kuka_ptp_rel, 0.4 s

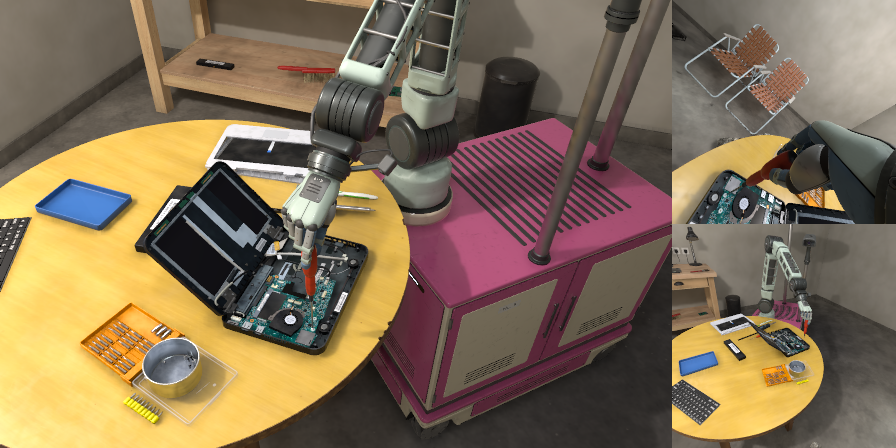R joints 85 -4 124 117 -1 16 3, 694 301 943, 12 5 -99, 79 60 13, 6, tips 14 33 104, 16 63 108, 5 42 54, -8 32 49, -18 32 45. Camera 917 862 1523, -32 -68 -66, -91 42 0

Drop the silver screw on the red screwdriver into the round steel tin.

PTP_REL {A1 16.91, A2 -0.47, A3 12.22, A4 -0.93, A5 38.68, A6 6.47, A7 -51.62}
GRIP(0.0)
